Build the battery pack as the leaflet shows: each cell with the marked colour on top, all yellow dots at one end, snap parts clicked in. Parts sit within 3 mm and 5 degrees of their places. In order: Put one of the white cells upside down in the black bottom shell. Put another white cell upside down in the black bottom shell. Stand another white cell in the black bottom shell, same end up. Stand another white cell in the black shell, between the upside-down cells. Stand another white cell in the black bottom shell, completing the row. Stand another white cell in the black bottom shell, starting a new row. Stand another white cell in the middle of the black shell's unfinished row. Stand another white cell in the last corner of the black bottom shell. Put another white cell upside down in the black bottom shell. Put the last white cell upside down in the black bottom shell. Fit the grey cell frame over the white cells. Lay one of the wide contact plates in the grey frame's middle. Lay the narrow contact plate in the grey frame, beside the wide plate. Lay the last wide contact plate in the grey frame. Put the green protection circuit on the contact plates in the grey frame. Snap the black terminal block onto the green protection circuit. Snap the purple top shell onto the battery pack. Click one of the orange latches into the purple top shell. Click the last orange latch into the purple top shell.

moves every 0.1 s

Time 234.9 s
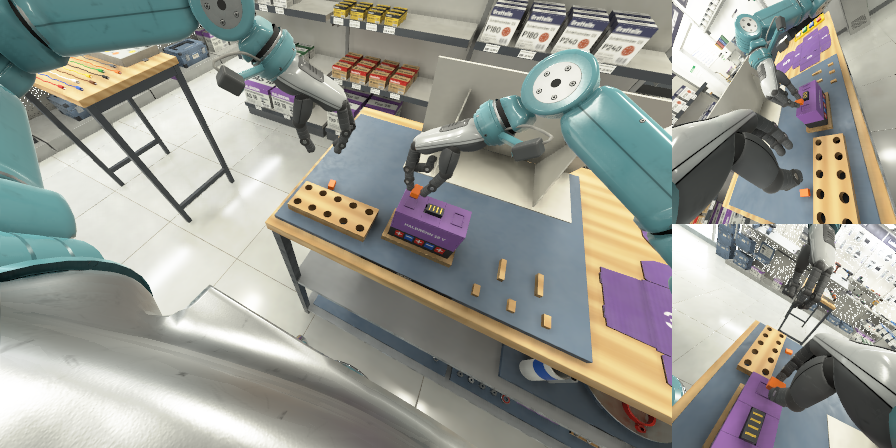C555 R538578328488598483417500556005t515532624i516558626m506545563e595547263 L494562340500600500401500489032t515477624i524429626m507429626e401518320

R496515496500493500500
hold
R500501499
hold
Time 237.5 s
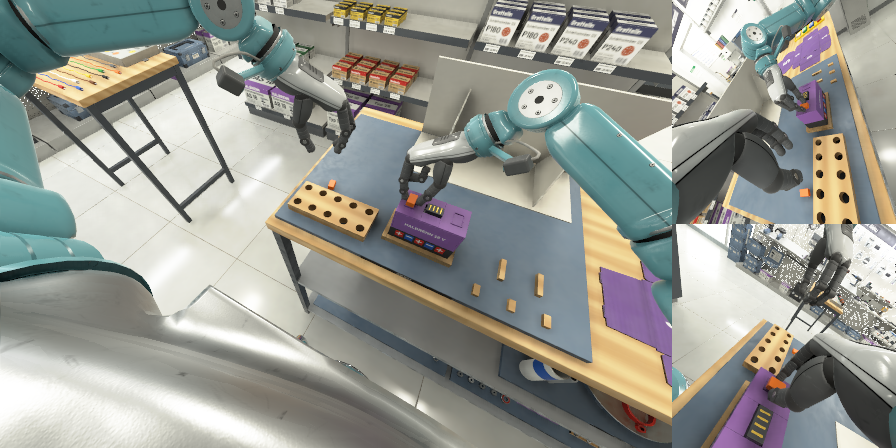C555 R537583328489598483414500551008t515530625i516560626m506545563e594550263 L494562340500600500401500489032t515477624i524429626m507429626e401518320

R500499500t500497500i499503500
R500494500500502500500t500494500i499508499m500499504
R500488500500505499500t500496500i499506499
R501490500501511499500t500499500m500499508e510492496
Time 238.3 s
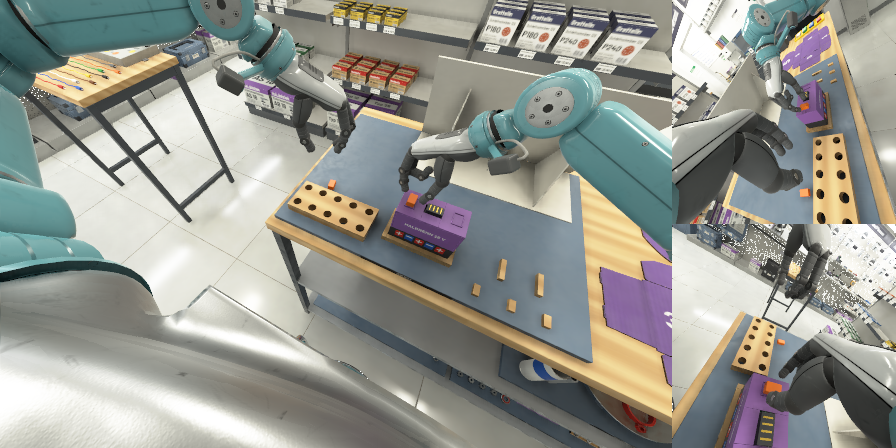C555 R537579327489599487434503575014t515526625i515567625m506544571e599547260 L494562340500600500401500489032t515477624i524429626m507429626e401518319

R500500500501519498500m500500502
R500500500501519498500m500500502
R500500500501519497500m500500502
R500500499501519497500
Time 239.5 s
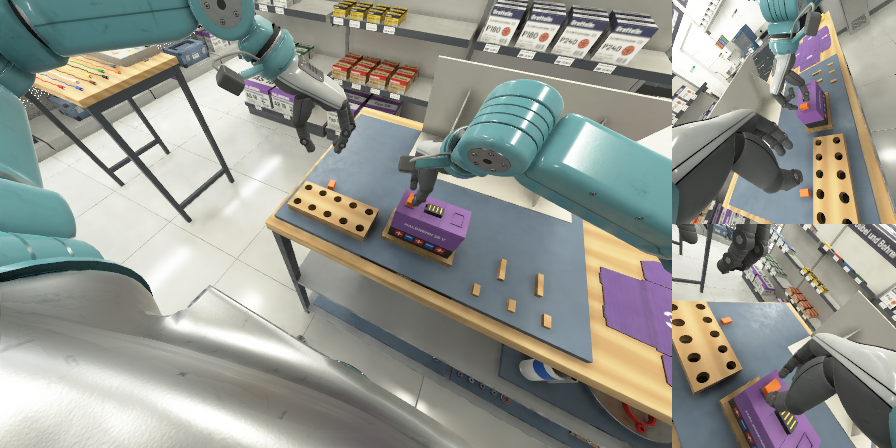C555 R537579327495600497512503599014t515526625i515567625m507543574e597544262 L494562340500600500401500489032t515477624i524429626m507429626e401518320

R499500500501519497500
R500500500501519497500
R500500500501519497500
R500500500500517497500
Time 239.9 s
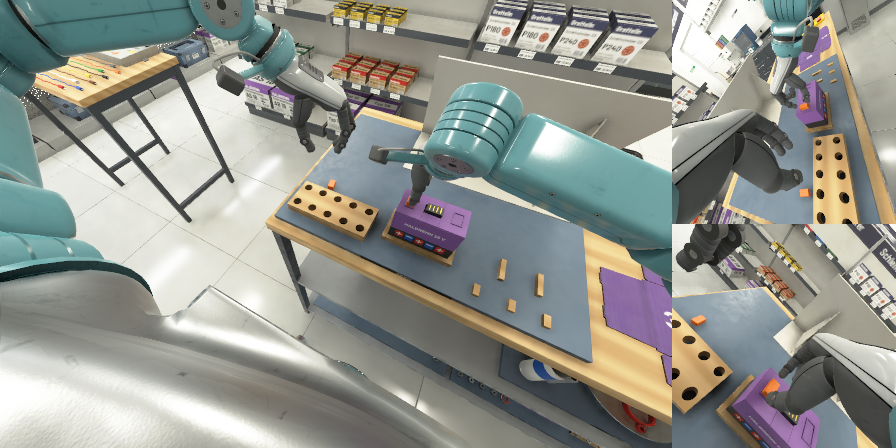C555 R537579327499600500539501592014t515526625i515567625m507543574e591543266 L494562340500600500401500489032t515477624i524429626m507429626e401518320

R500500499500513498500
R500500500500507499500
hold
R500500500
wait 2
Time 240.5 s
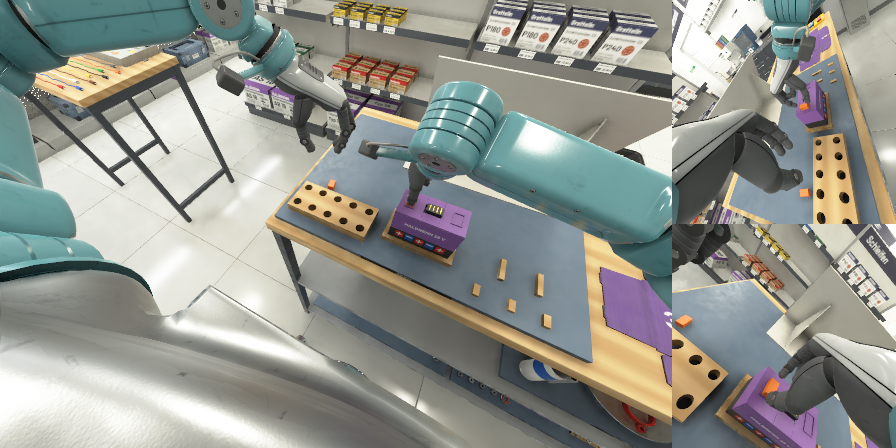C555 R537579327500600500547500588014t515526625i515567625m507543574e588543268 L494562340500600500401500489032t515477624i524429626m507429626e401518320

Rt500506500i500495500
hold
Rt500506500i501495500
Rt500505500i501495500
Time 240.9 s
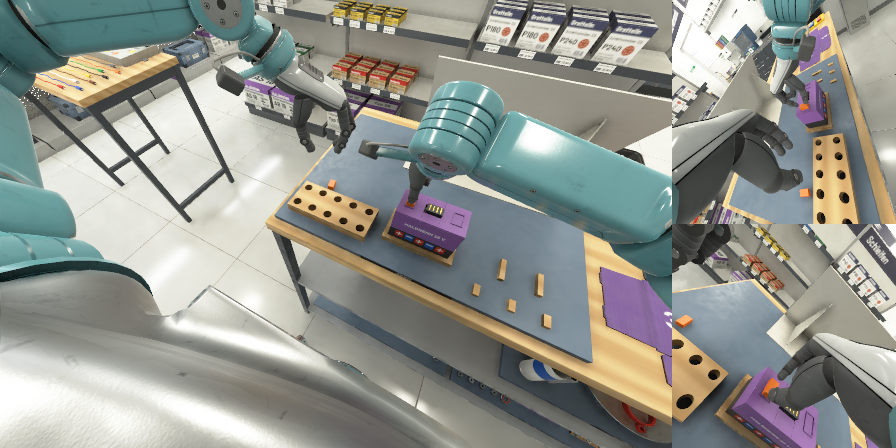C555 R537579327500600500547500588006t515532625i515562625m507543574e588543268 L494562340500600500401500489032t515477624i524429626m507429626e401518320

Rt500505500i501495500
Rt500505500i500495500
Rt500505500i500495500
Rt500505500i500495500
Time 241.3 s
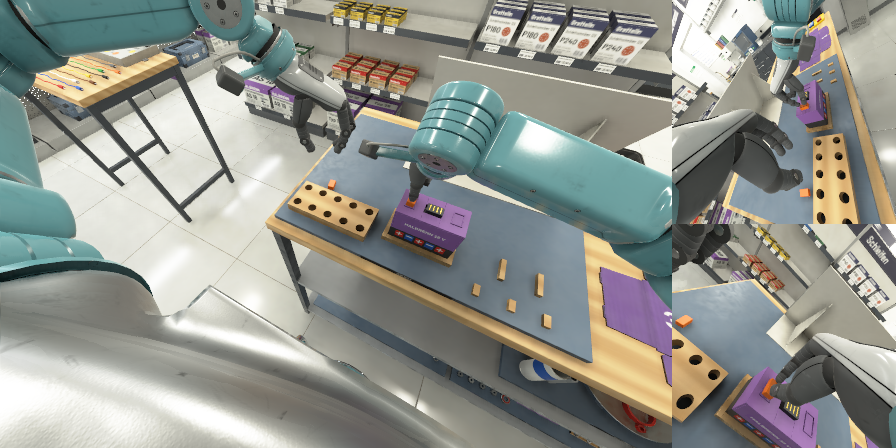C555 R537579327500600500547500588000t515538625i516556626m507544574e588543268 L494562340500600500401500489032t515477624i524429626m507429626e401518320

Rt500505500i501495500
Rt500504500i501495500
R500501500t500505498i501496498
R500503500t500509497i501492497m500500497
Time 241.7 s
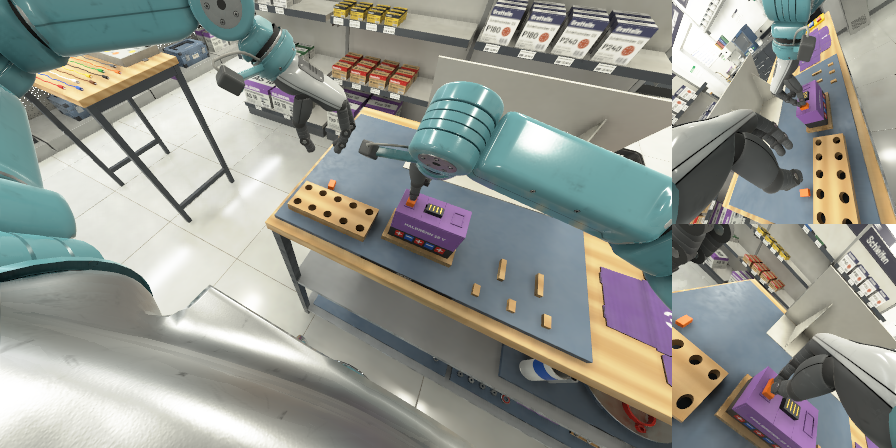C555 R537579327500600500547500588000t515541625i517553626m507544574e588543268 L494562340500600500401500489032t515477624i524429626m507429626e401518320

R500505500t500506498i500495498
R500505500m500500497
R500507500500500499500t501508498i501493498m500500497
R500509500m500500497
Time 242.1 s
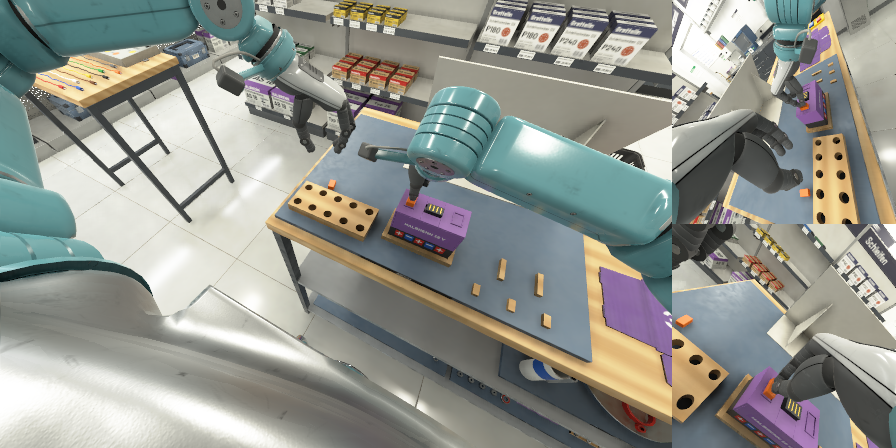C555 R537580328500600500547500588000t515542624i516553625m507544570e588543268 L494562341500600500401500489032t515477624i524429626m507429626e401518320

R500511500m500500497
R501513500m500500497
R501515500m500500497
R501517500e501505499
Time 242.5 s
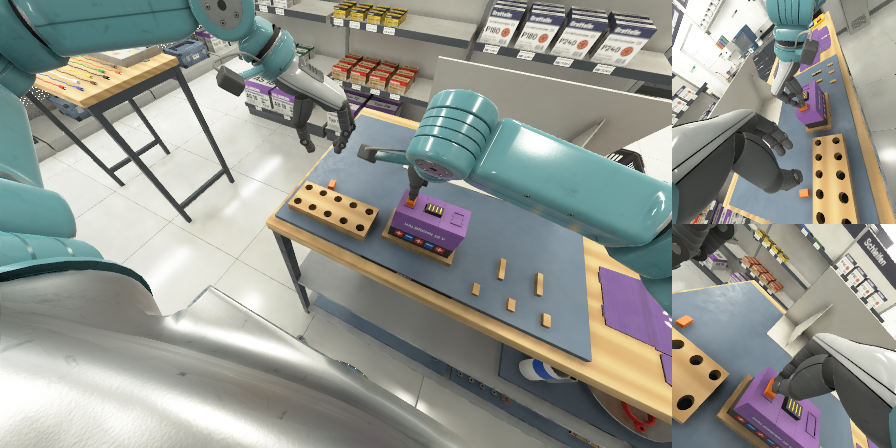C555 R537580328500600501547499588000t515543625i516553626m507544566e588544269 L494562341500600501401500489032t515477624i524429626m507429626e401518320

R501518500m500501498e501505499
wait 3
R502520500t502511496i502488496
R502521500t502516494i503484493
R502522500i503483493m500500499
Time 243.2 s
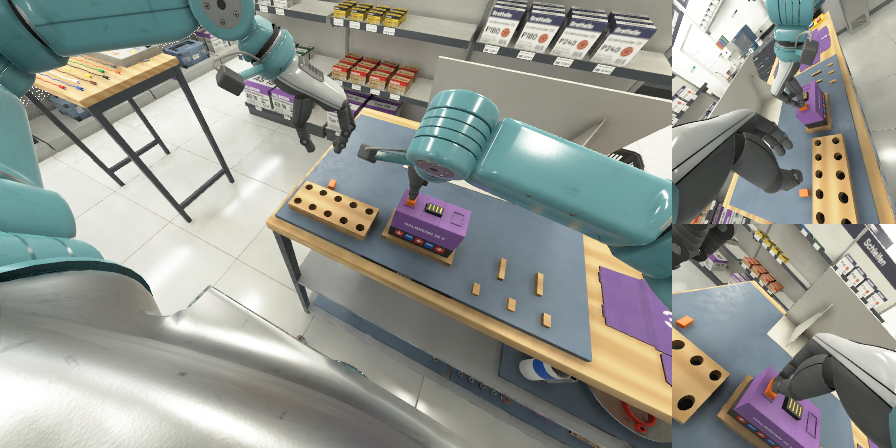C555 R537580328500600502547498588000t514543624i516553626m507545564e588543269 L494562341500600501401500489032t515477624i524429626m507429626e402518320

Ri503484493
R502521500i503484493
hold
Rm500500499
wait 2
R502511500 L502511509499503501500t500497499i500503499m500502499
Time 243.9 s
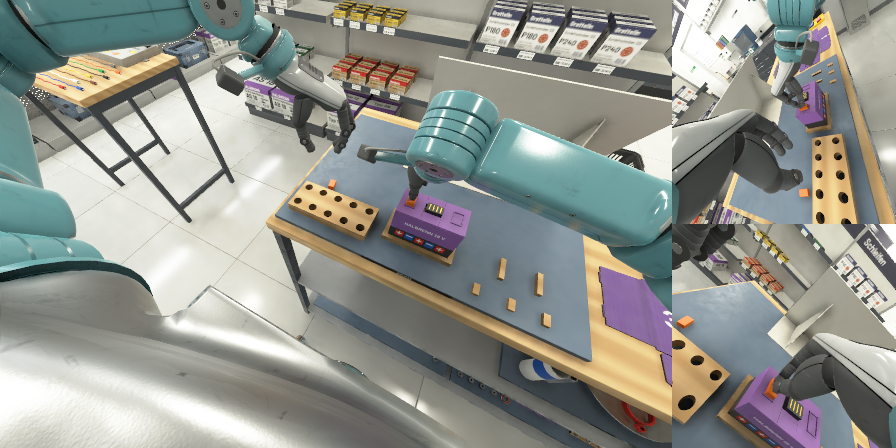C555 R537580328500600502547499588000t514543624i516553626m507545563e588543269 L494562341500600501401500489032t515477624i524429626m507429626e401518320

R503501499498500500500 L503523515499507501500t501492499i500506499m500504499
R508493496499498500500 L503536521499511500500t500497500i500503500m500502500
R514487490500494499500 L503543523500513500500t500493499i500504499m499503499
R523484482500488499500 L503548525501514500500t499503500i500498500m500499500e520513514
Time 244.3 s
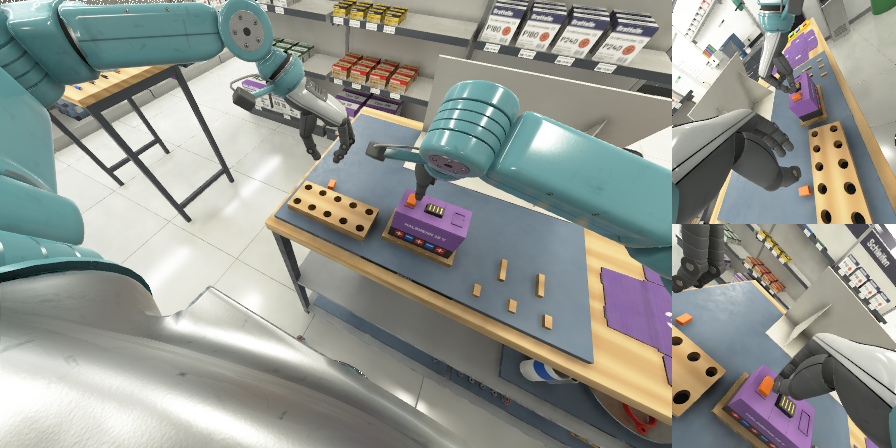C555 R540577325500600500544500590000t514543624i517552625m507545563e592542266 L495575347500600499400500503023t516471624i524434625m507432625e406523323

R532487477500484500500 L504550526501515500500
R538489474500482500500 L504550527500515500500t500505501m500499501
R539490472500481500500e546495454 L503548525500514500500t500502501
R539490471499480500500 L502540519501511500500
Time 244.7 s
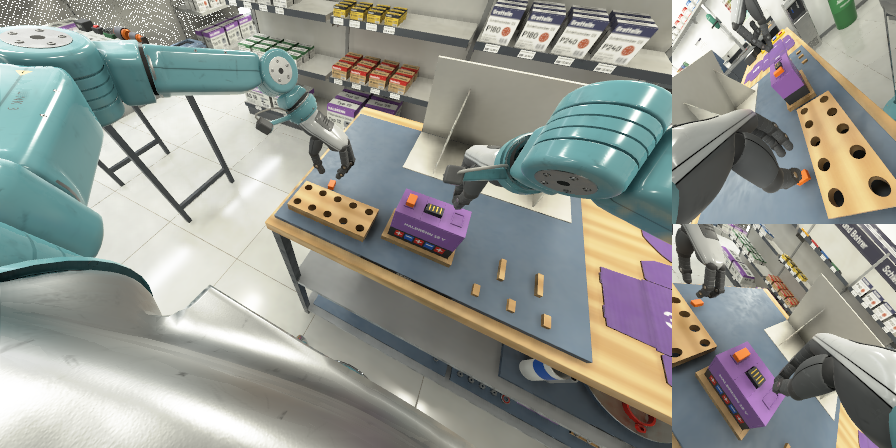C555 R554573315501600501520499598000t514543624i517552625m507545563e609540251 L496596358499600499403500523028t515475624i524432625m506432625e416531329

R539489471499481500500 L502530512501507500500
R540489472499481500500t502509497i501491497m500501498 L501517506
R540490472500481500500t502503498i501497499m500501500
R539491472500480500500t501503498m500500502
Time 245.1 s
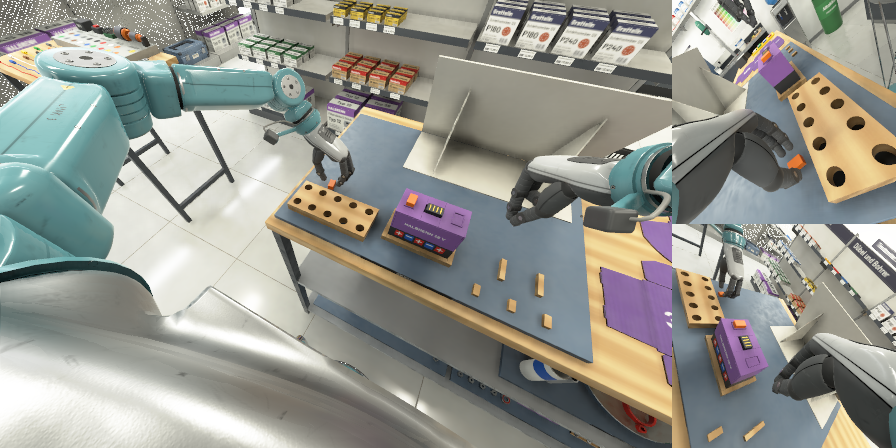C555 R571568303501600501492499600000t514543624i516553626m507546562e623539228 L497604362500600499404500529028t515475624i524432625m506432625e421536331

R539490472499480500500t501503498m500499504
R539490472499481500500i501497499m500499504 L500500500500501500500
R537491474499482500500m500499503
R531492478500485500500i500497499m500499502 L500500500500500500500
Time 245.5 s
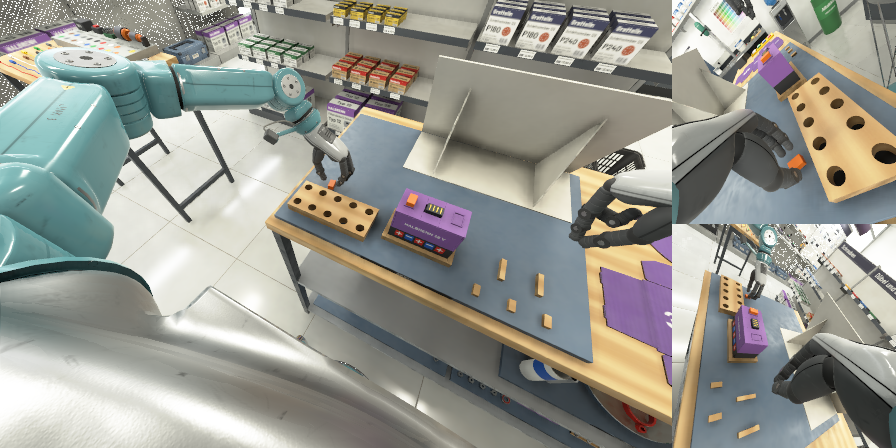C555 R587564291500600501465500594000t515542624i517553626m507544566e627537207 L497604362500600500405500530028t515475624i524432625m506432625e421536331

R523494484500488500500t501503499
R512497491m500500501
R504500497499498500500
hold
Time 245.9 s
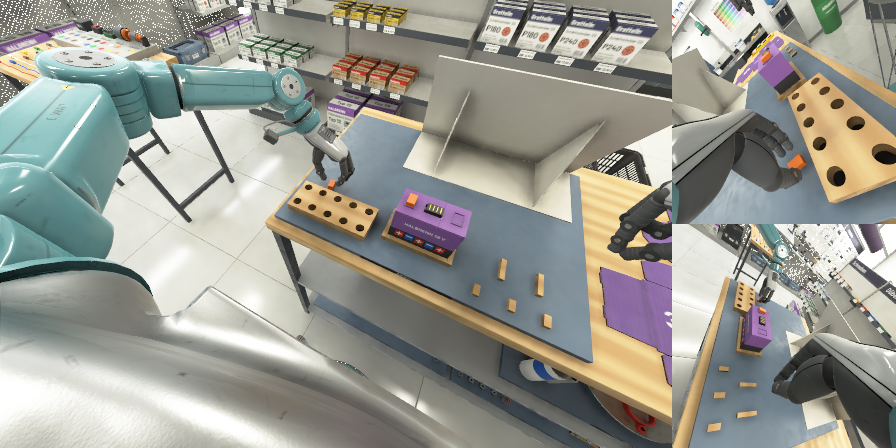C555 R593562287500600501455499590000t515542624i517553626m507544568e627536201 L497604362500600500404500530028t515475624i524432625m506432625e421536331

hold
hold
L500504500
L500508500
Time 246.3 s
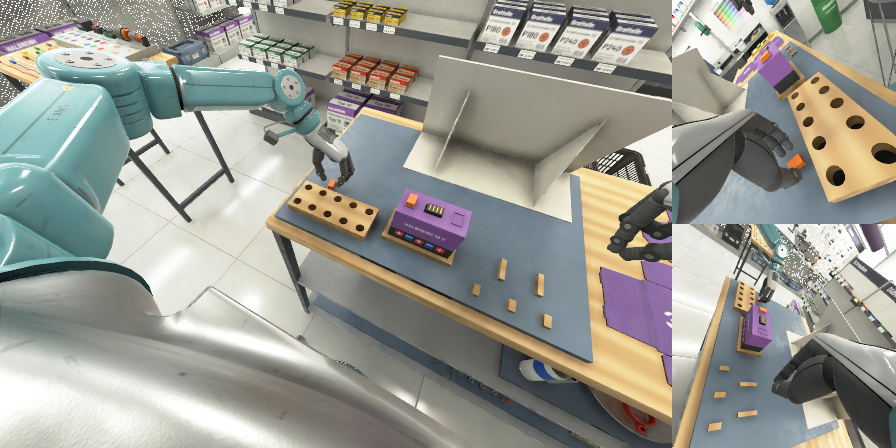C555 R593562287500600500456500590000t515542624i517553626m507544568e627536202 L497604362500600500404500530028t515475624i524432625m506432625e421536331

L500510500
L500509500
hold
hold
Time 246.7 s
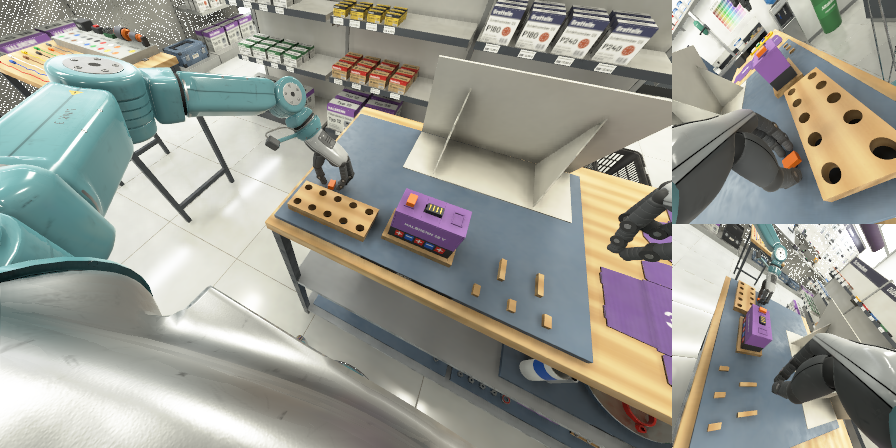C555 R593562287500600500456500590000t515542624i517553626m507544568e627536202 L497607362500600500404500530028t515475624i524432625m506432625e422538331

Ri501498499
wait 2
Rt500503499 Lt500494500i500504500m500505500
hold
Lt500494500i500504500m500505500
Lt500495500i500504500m500505500
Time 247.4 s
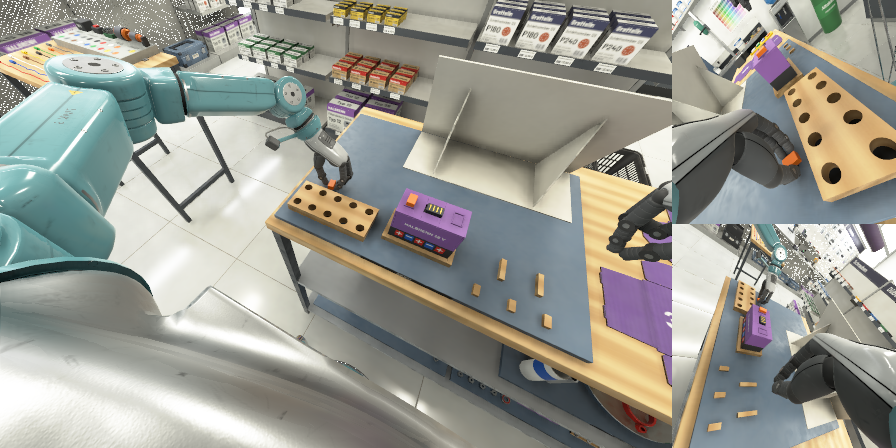C555 R593562287500600500456500590000t515542624i518554625m507544568e627536202 L497607362500600500404500530018t515469625i524436625m506437625e422538331

Lt500495500i500504500m500505500
Lt500495500i500504500m500505500
Lt500499499i500501500m500501499
Lt500494498i500502499m500503498
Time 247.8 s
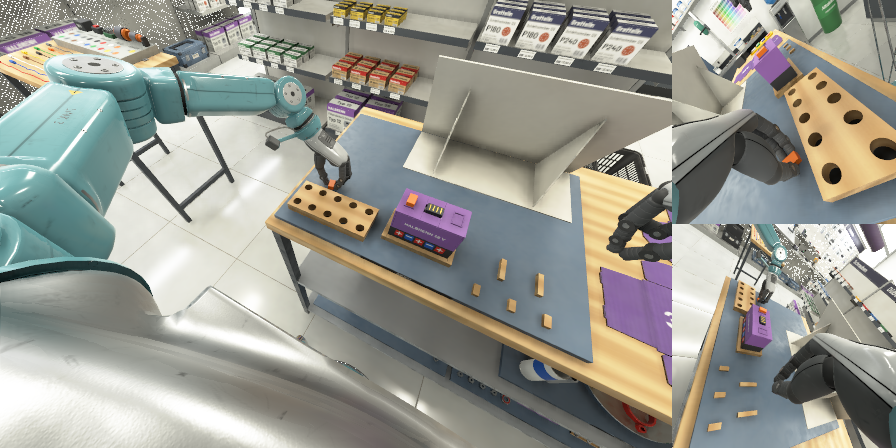C555 R593562287500600500456500590000t515542624i518554625m507544568e627536202 L497607362500600500404500530013t515467625i524439626m506440626e422538331

Lt501489496i499504498m500505497
Lt501486495i499505498m500507497
hold
L500499500t501488496
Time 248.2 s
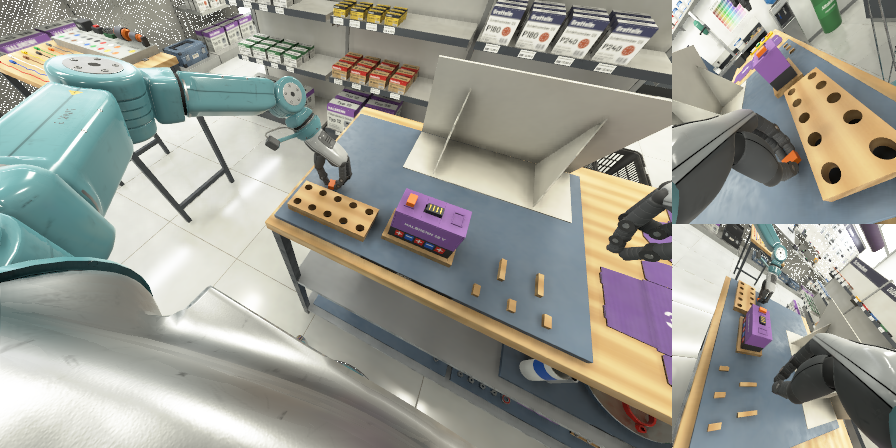C555 R593562287500600500456500590000t515542624i518554625m507544568e627536202 L497607362500600500404500530011t516466624i524439625m507440625e422538331

L502494499i499506498
L507486496e501491501
L515477489500501499500e503485502
L524470482500502500500
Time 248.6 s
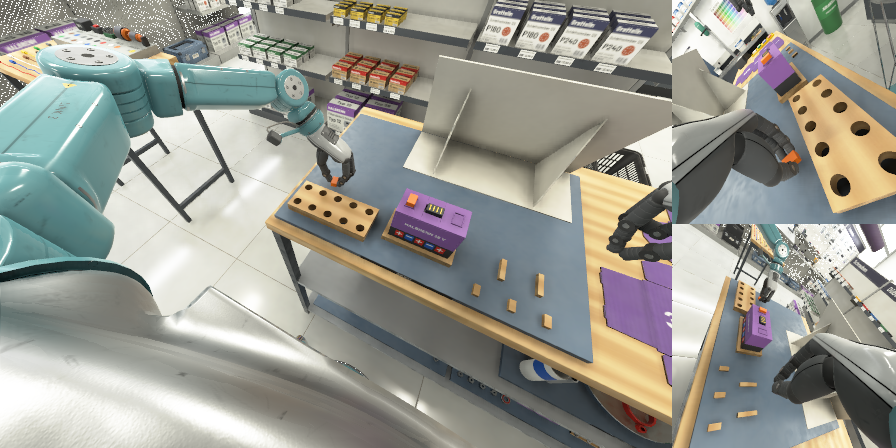C555 R593562287500600500456500590000t515542624i518554625m507544568e627536202 L500602360500600500405500530011t516466624i524439625m507440625e422534331

L530467477500503500500
L534465475500503500500
L535465474500503500500
L535465474500503500500e522479504
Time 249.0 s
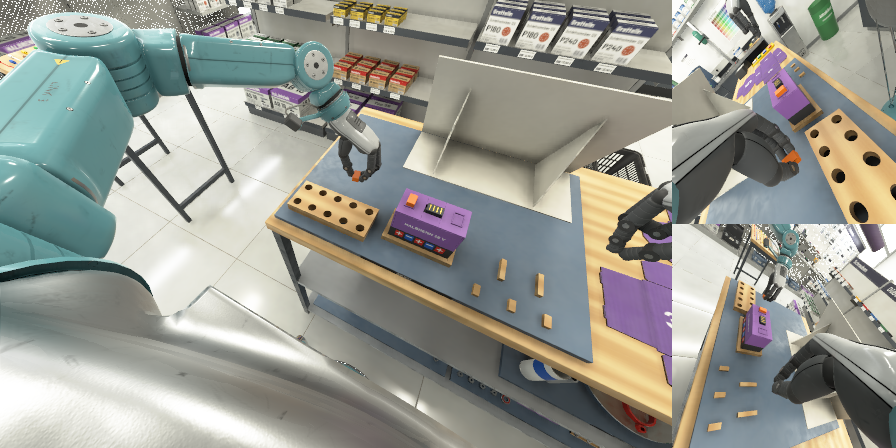C555 R593562287500600500456500590000t515542624i518554625m507544568e627536202 L512589351500600500406500533011t516466624i524439625m507440625e428527333

L535466474500504500500e524479503
Ri500497499 L536468473500504500500e525482502
L538476471499504499500e530486502
L541489469499504499500e535488501
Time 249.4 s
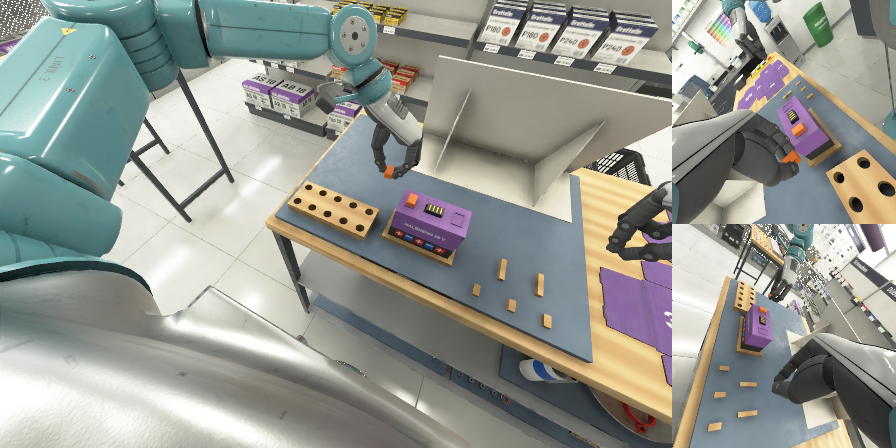C555 R593562287500600500456500590000t515542624i517554625m507544568e627536202 L526576340499600500408499539011t516466624i524439625m507440625e439520334

L544499468500504500500e539494500
L544504467500504500500e543499499
Re500498499 L544506467500504500500e543501497
L543507469500504499500e543502494
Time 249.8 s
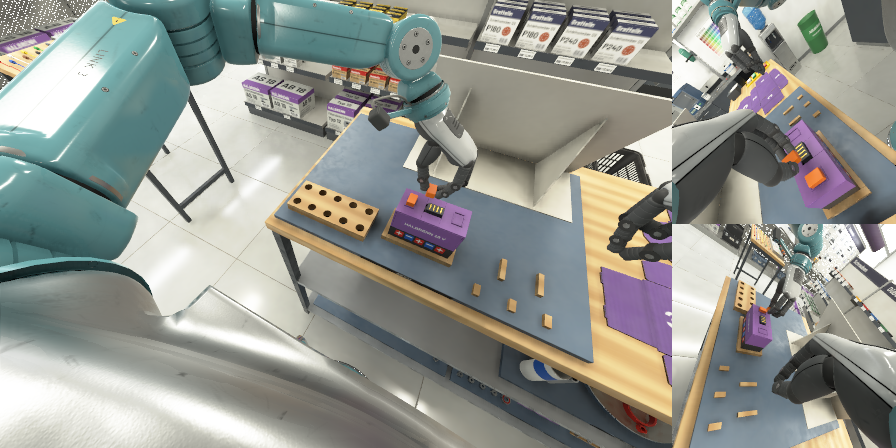C555 R593562287500600500456500590000t515542624i517554625m507544568e627536202 L547575324499600500410499545011t516466624i524439625m507440625e456518333

L536509473500503499500
L524514481500502499500
L512513491
L504508497
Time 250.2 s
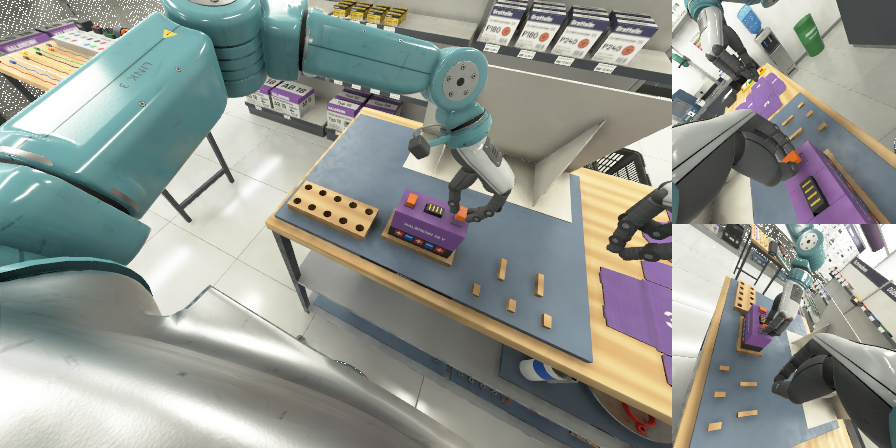C555 R593562287500600500456500590000t515542624i517554625m507544568e627535201 L558580316500600500412500548011t516466624i524439625m507440625e467520331

hold
hold
hold
hold
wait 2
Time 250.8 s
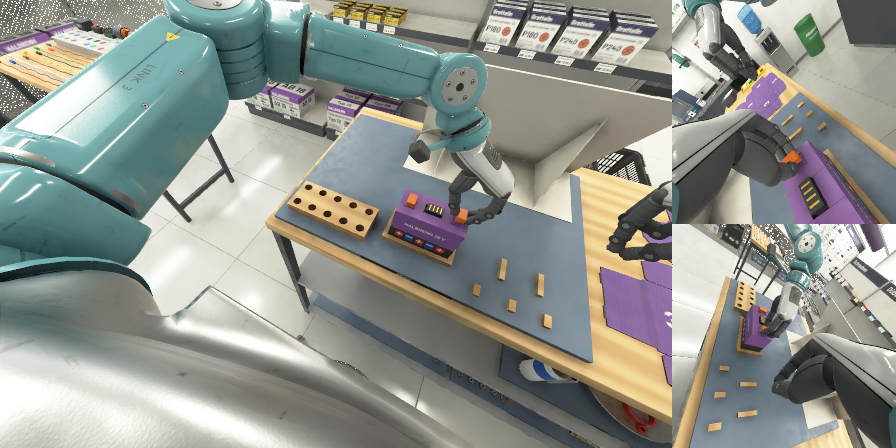C555 R593562287500600500456500590000t515542624i517554625m507544568e627535201 L558581316500600500412500547011t516466624i524439625m507440625e468521331

L499500501500503500500
L498501501499505500500
L499502501
L500503500
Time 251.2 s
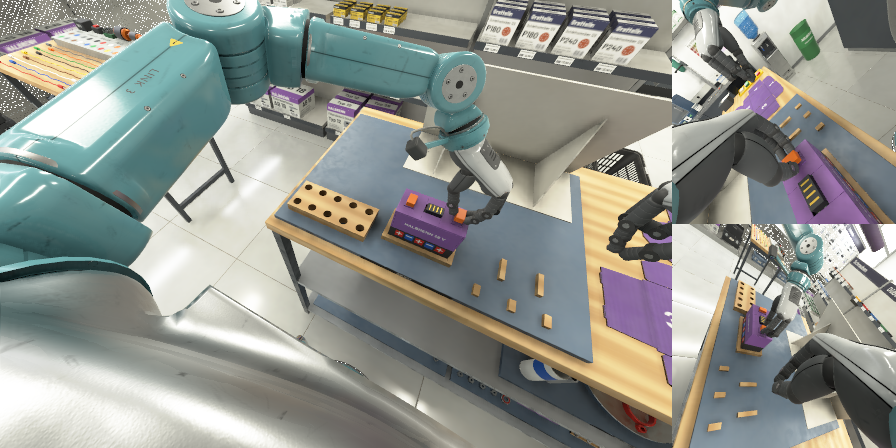C555 R593562287500600500456500590000t515542624i517554625m507544568e627535201 L557581316500600499414501551011t516466624i524439625m507440625e468522332

hold
L500503500
hold
L500502500
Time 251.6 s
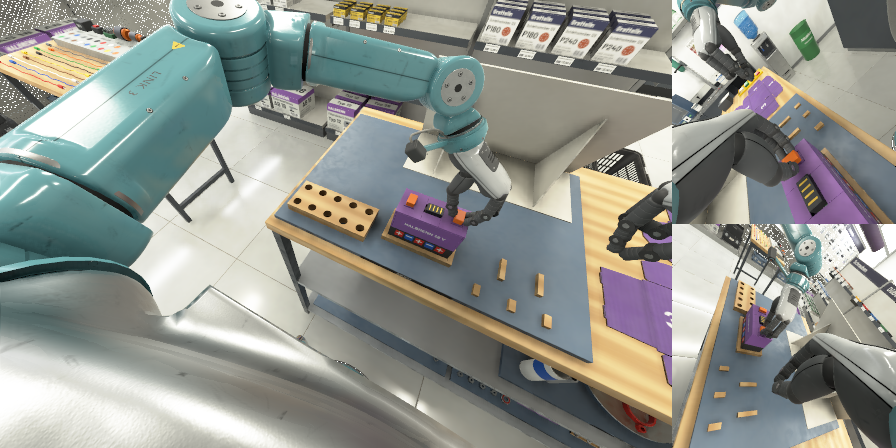C555 R593562287500600500456500590000t515542624i517554625m507544568e627535201 L557582316500600499414501551011t516466624i524439625m507440625e468523332

hold
hold
hold
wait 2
L500501500501500500500t500494499i500503500m499504499
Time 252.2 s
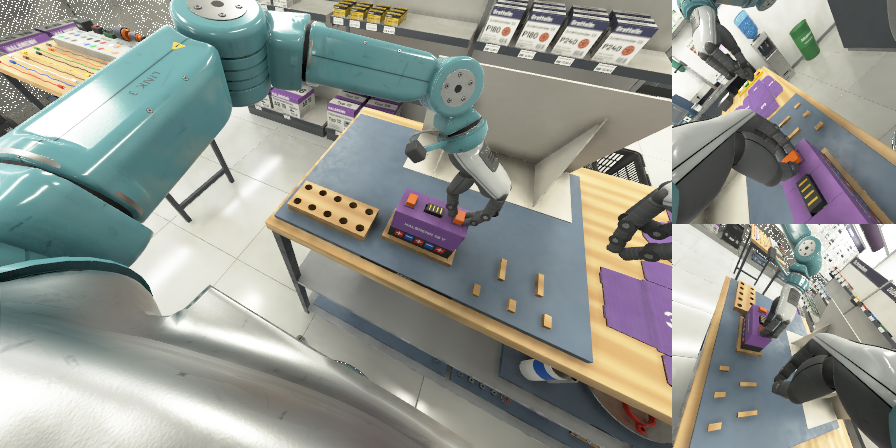C555 R593562287500600500456500590000t515542624i517554625m507544568e627535201 L558582316500600499414501551011t516466624i524439625m507440625e468523332

Lt500499500i500501500m500501500
Lt500501500i500499500m500499500
Lt500501500i500498500m500498500
Lt500502500i500497500m500497500
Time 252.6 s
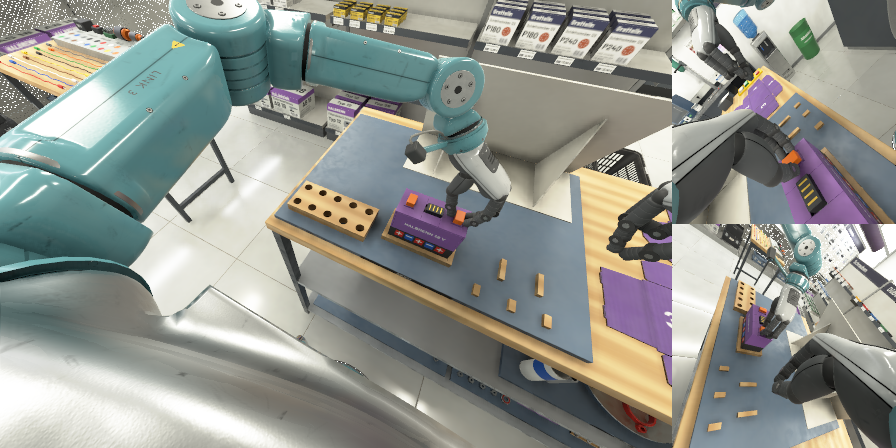C555 R593562287500600500456500590000t515542624i517554625m507544568e627535201 L557583316500600500414500551015t516468624i524437625m507438625e468523332

L500499500t500502500i500497500m500497500
L500494500t500503500m500497500
L500489500t500503500m500497500
L501491499500497500500
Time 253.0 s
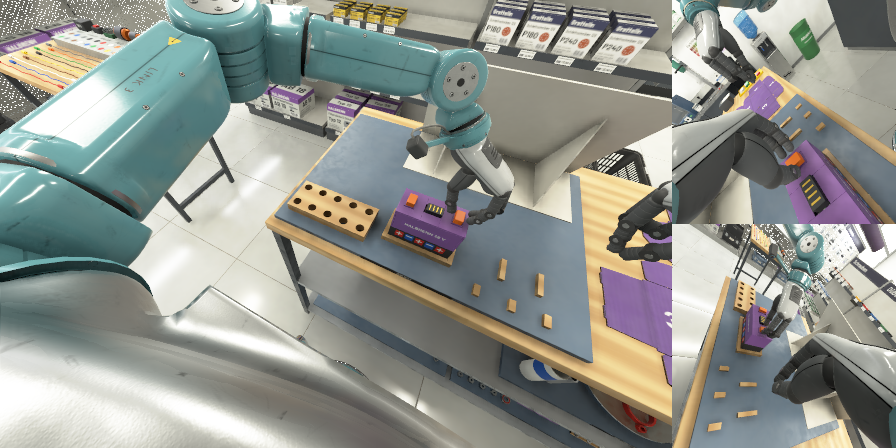C555 R593562287500600500456500590000t515542624i517554625m507544568e627535201 L557580316500600500414500551021t515471624i524435625m507435625e468522332

L501495499501495500500t500502500
L501498499i500499500
L500499500500499500500
hold
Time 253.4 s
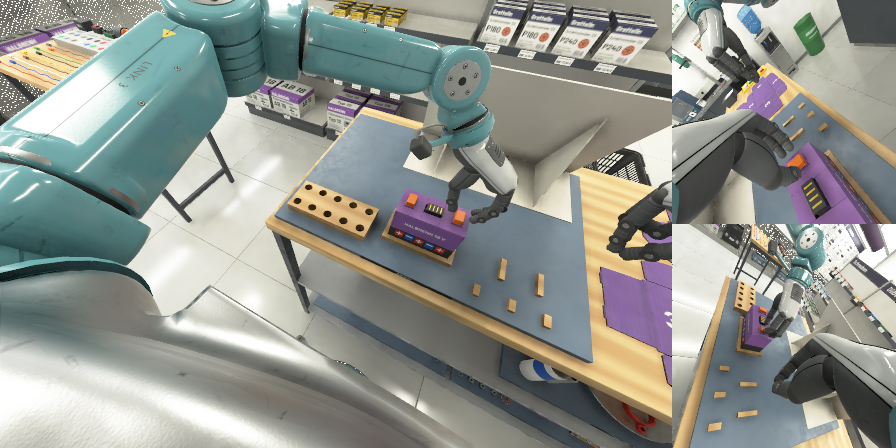C555 R593562287500600500456500590000t515542624i517554625m507544568e627535201 L558579316500600500412500547023t515472624i524434625m507434625e467520331

L500500500
hold
Lt500495500i500504500m500505500
hold
Lt500495500i500505500m500505500
Lt500495500i500505500m500505500
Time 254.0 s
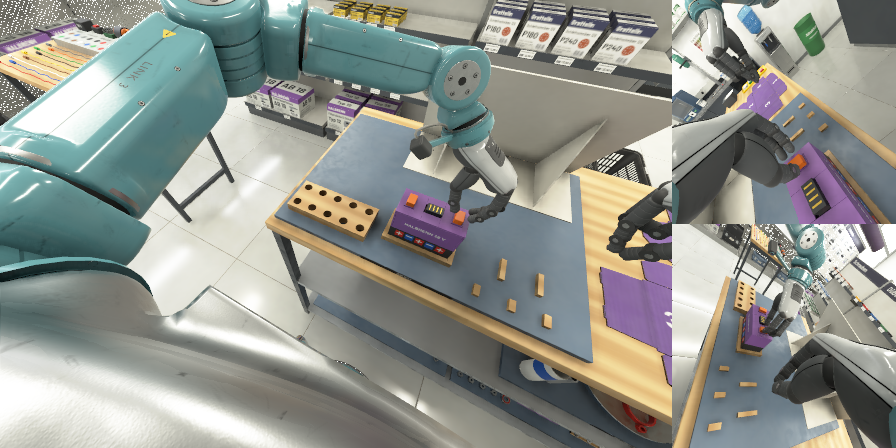C555 R593562287500600500456500590000t515542624i517554625m507544568e627535201 L558579316500600500412500547015t515468624i524438625m507439625e467520331

Lt500496500i500505500m500505500
Lt500496500i500505500m500505500
Lt500495500i500505500m500505500
Lt500495500i500505500m500505500
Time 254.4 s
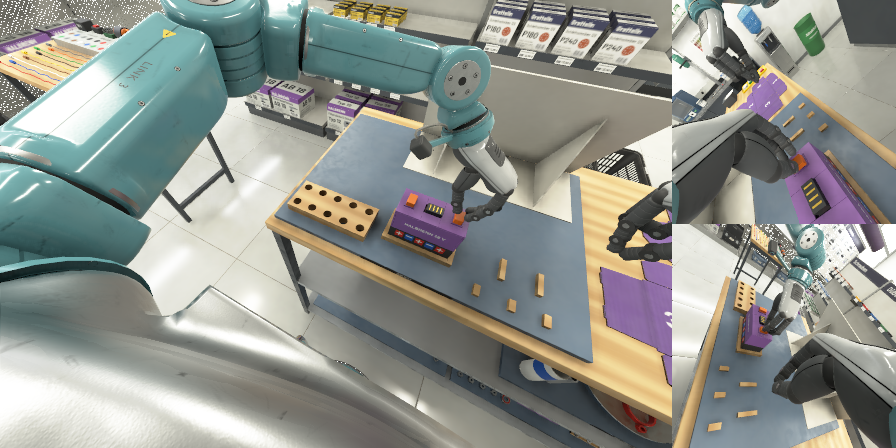C555 R593562287500600500456500590000t515542624i517554625m507544568e627535201 L558579316500600500412500547005t516464625i524443625m507444625e467520331

Lt500495500i500505500m500505500
Lt500499500i500501500m500501500
L500501500t500494498i499503499m499503499
L500503500t500493497i499504498m499504498e503497499
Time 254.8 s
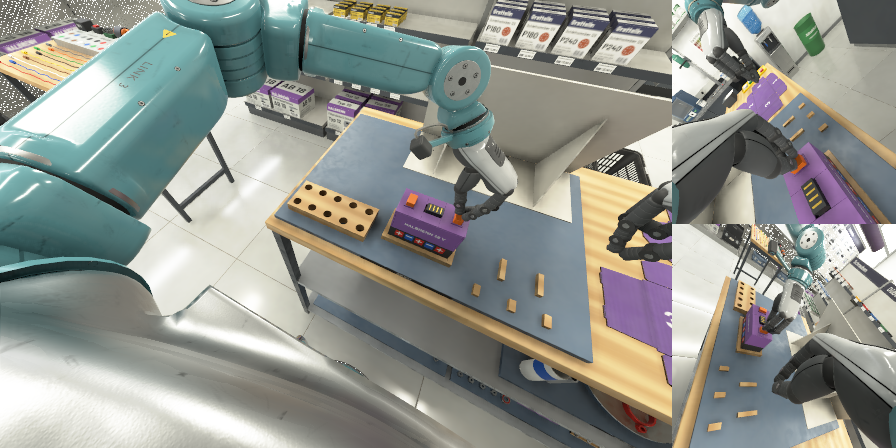C555 R593562287500600500456500590000t515542624i517554625m507544568e627535201 L558579316500600500412500547000t516459624i524447625m507448625e467520331

L501505500t500493498i499504499e502498499
L500505500t500497499i500502499m500502499e502501500
R500500500 L500506500t500496499m500502499
L500508500500500501500t500494498i499502499m500503499
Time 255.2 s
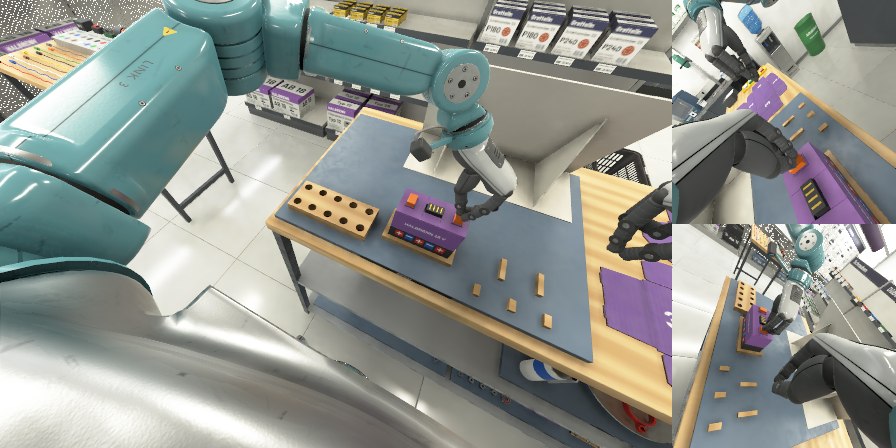C555 R593562287500600500456500590000t515542624i517554625m507544568e627535202 L558580316501600500412500547000t515457624i524449625m506449625e468519331

L500511500
L499513500
L499515500
L499517501
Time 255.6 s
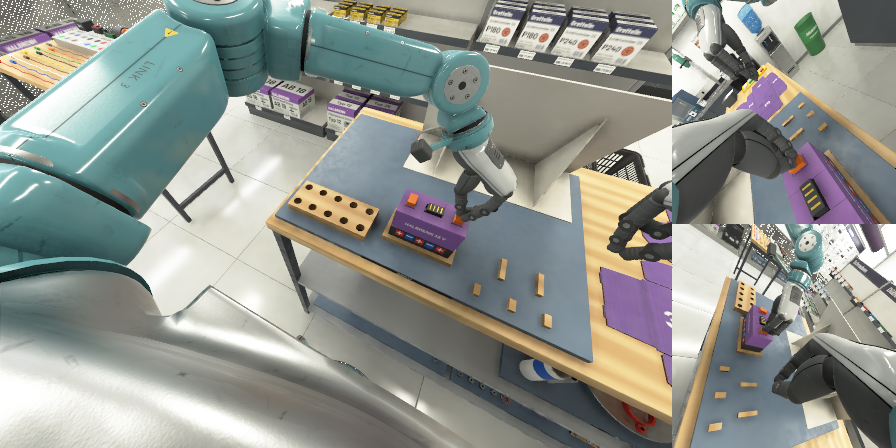C555 R593562287500600500456500590000t515542624i517554625m507544568e628535202 L558580316500600501412500547000t515458624i523449625m506450625e468520331

L500517501
hold
hold
hold
L499508501t500497499i500500501m500500499
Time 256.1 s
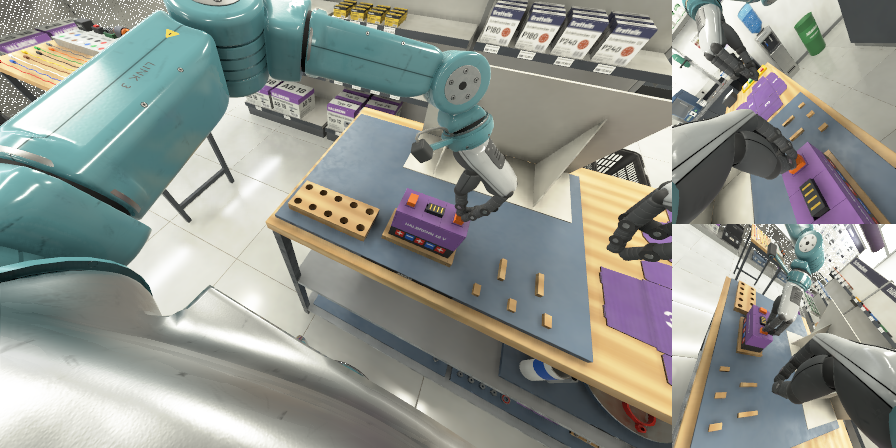C555 R593562287500600500456500590000t515542624i517554625m507544568e628535202 L558580316500600501412500547000t515458624i523449625m506450625e469520331

L498500501t500507501i501491502m500490501
L492493503500498500500t500519501i502484501m501480501
L483486506500495500500t500522501i501481501m500479501
L468483512500491500500t500517500i500484499m500485500e466482504
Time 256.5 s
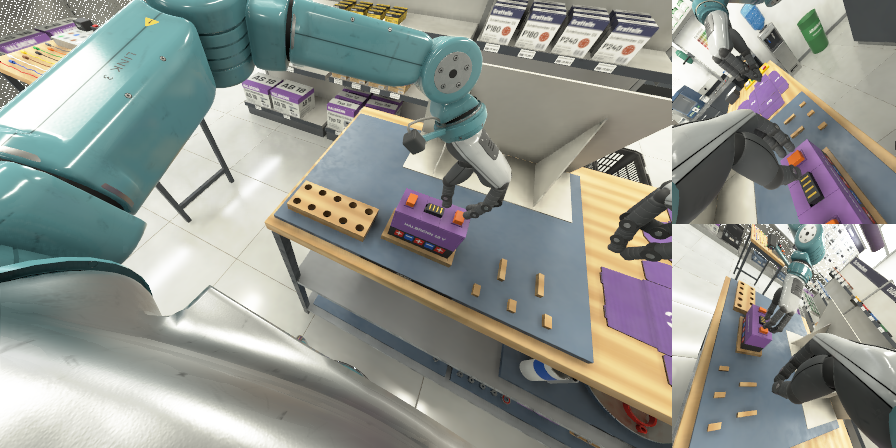C555 R593562287500600500455500590000t515542624i517554625m507544568e627535201 L553576317500600500410499543029t515475625i525433626m507430626e464517332

L456485517500488500500e451481504
L449487520500487500500e443483501
L447488520499486500500e443486497
L448487520499486500500
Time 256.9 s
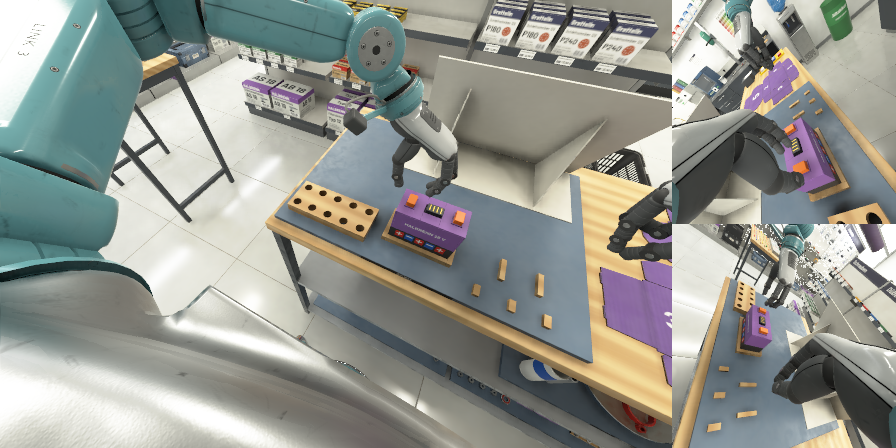C555 R593562287500600500455500590000t515542624i517554625m507544568e627535201 L532571326500600500403500524040t515481625i524426625m506426625e442510332

L447488520500486501500
L447488521500486501500
L448488520500486501500e448500483
L448488520500486501500e451502480
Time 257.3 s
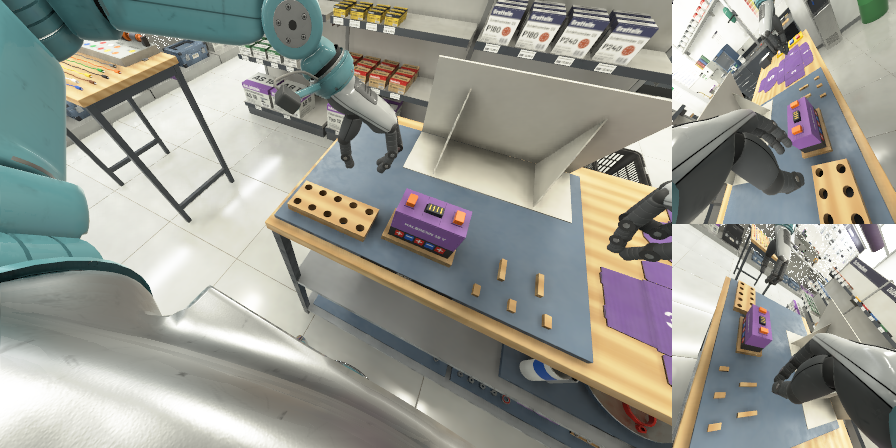C555 R593562287500600500455500590000t515542624i517554625m507544568e627535201 L510566334500600500400500504040t515481625i524426625m506426625e419510327

L451489519500486501500e455506479
L459491516499489501500e464509482
L469493512499492501500e475507486
L483496507500495500500
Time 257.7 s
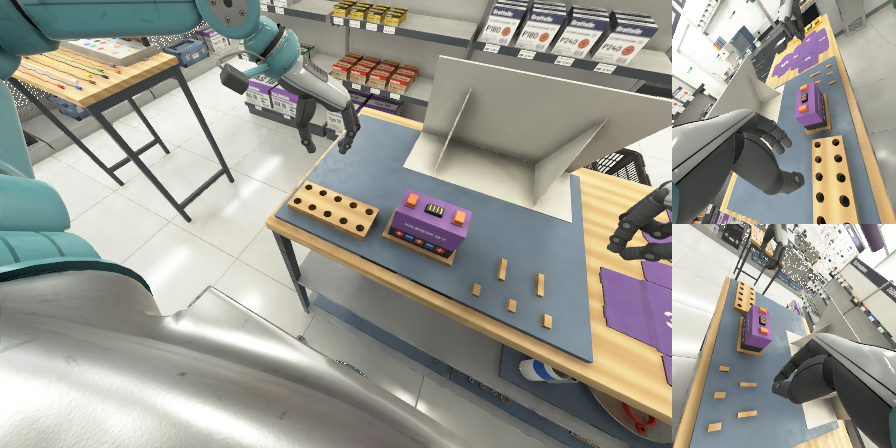C555 R593562287500600500456500590000t515542624i517554625m507544568e627535201 L495562340500600499401500489040t515481625i524426625m506426625e403513319

hold
hold
hold
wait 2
Rt500500499i500499500m500500501
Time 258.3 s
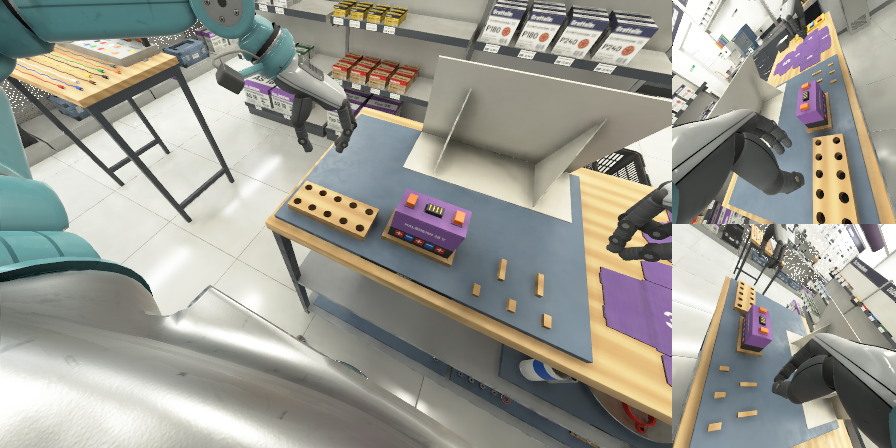C555 R593562287500600500456500590000t515542624i517554625m507544568e627535201 L494562340500600500401500488040t515481625i524426625m506426625e402513319

Rt500490500i499509501m500500503
Rt500480501i498519501m500500505
Rt500478500i498520500m500500505
Rm500499503
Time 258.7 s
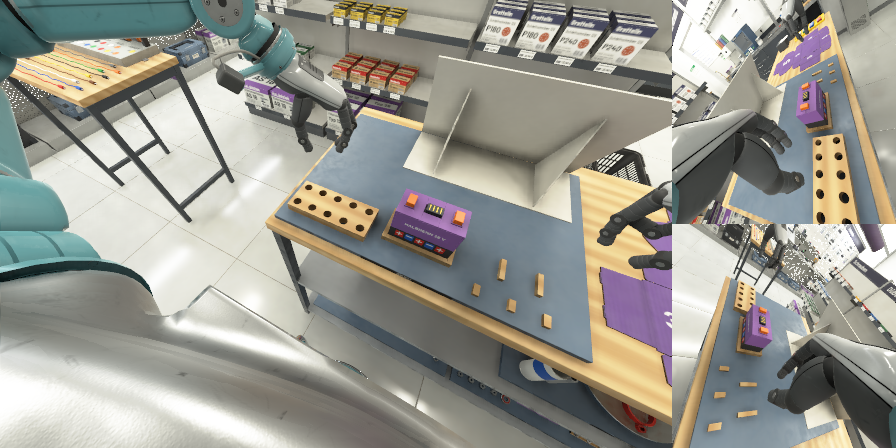C555 R593562287500600500456500590016t515526624i516569626m507544572e627535201 L494562341500600500401500488040t515481625i524426625m506426625e402513319

Rt500493500m500500502
hold
Rt501500501
Ri500499500
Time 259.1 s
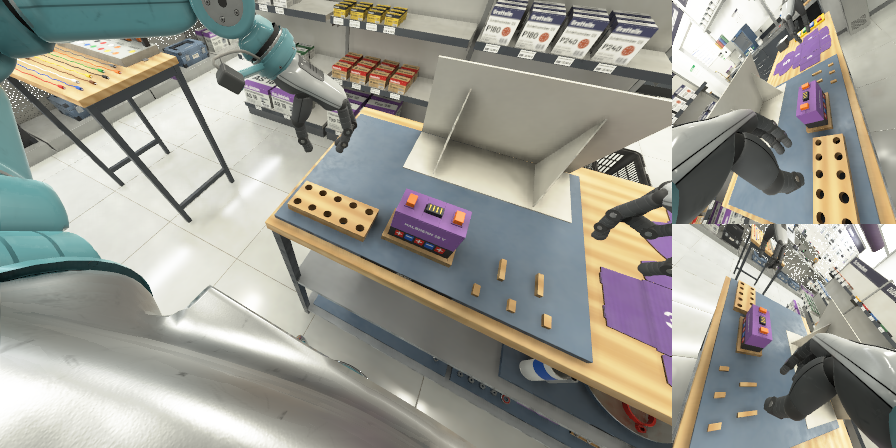C555 R593562287500600500456500590026t514518624i515575626m507544574e627535201 L494562341500600500401500488040t515481625i524426625m506426625e402513319

hold
Rt500501500
hold
Rt500501500i500499500
